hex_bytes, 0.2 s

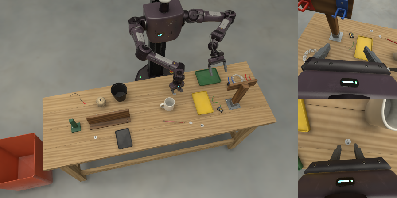R 218 1674 967, 0 100 0, -92 0 -38, 40. L 534 1505 1032, 26 64 -72, -94 0 -34, 110. Base. Camera 1729, 0 88 47, 100 0 0

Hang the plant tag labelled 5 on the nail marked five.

800808836800800800ABF800800800800800800000800800800
